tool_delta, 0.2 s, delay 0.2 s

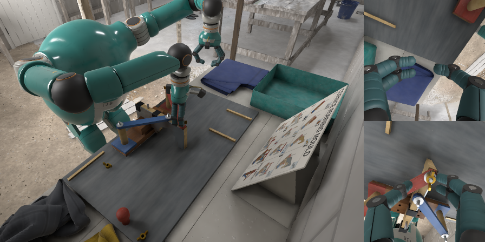R -13 535 605, -1 100 0, -20 -1 -98, 42, tips 0 -30 146, 12 29 147, -12 29 147. L 104 482 889, -1 100 -1, -96 -1 28, 28, tips 0 24 129, 12 -22 131, -12 -22 131. Base. Camera 686, -1 67 74, 100 2 0

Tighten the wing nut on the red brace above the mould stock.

R500499502500500482486t500509500i500498499m500490500 L500500500500500500501t500500500i500500500m500500500 B500500500
